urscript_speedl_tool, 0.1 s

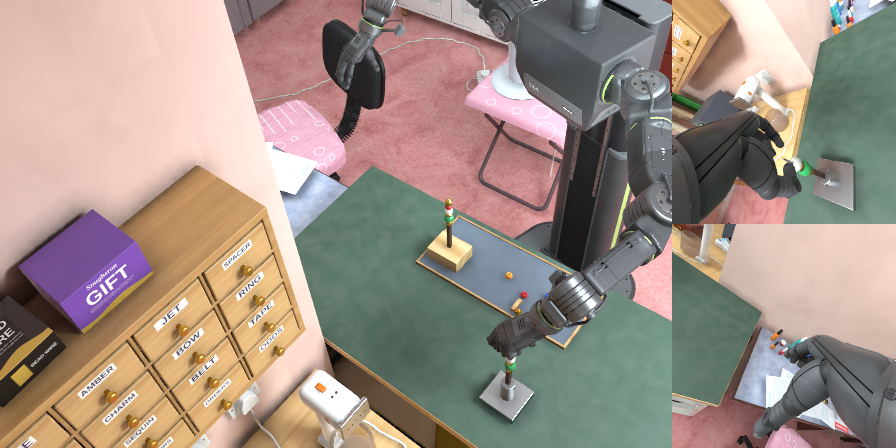R -90 1117 1450, 0 100 0, -84 0 -54, 81, tips 13 -10 103, 18 89 104, 3 90 105, -11 90 102, -24 88 86. L 177 1221 686, 0 100 0, 100 0 3, 14, tips 14 -21 90, 14 -58 92, 6 -37 62, -8 -34 55, -18 -33 50. Base. Camera 1433, -11 76 65, 99 14 0

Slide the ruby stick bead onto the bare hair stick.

speedl(in_tool([0.000, 0.000, 0.000, 0.00, 0.00, 0.00]), a=5) # right
rq_move(0) # right
set_thumb([0.000, 0.000, 0.000]) # right
set_index([0.000, 0.000, 0.000]) # right
set_middle([0.000, 0.000, 0.000]) # right
set_ring([0.000, 0.000, 0.000]) # right
set_little([0.000, 0.000, 0.000]) # right
speedl(in_tool([0.159, 0.030, 0.101, 0.04, 0.01, 0.68]), a=5) # left
rq_move(213) # left
set_thumb([0.000, 0.000, 0.000]) # left
set_index([0.000, 0.000, 0.000]) # left
set_middle([0.000, 0.000, 0.000]) # left
set_ring([0.000, 0.000, 0.000]) # left
set_little([0.000, 0.000, 0.000]) # left
set_base([0.000, 0.000, 0.00])
